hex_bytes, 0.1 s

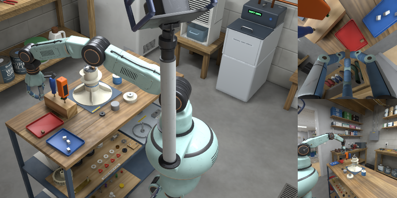R -513 1084 1343, 1 100 0, -32 0 -95, 7, tips 0 -13 146, 12 7 146, -7 4 144. Base. Camera 2045, 2 63 78, 100 -3 0

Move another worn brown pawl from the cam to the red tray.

7D188691F7FC802786FFF80080D7F87F47F97F380E7F47F3800800800
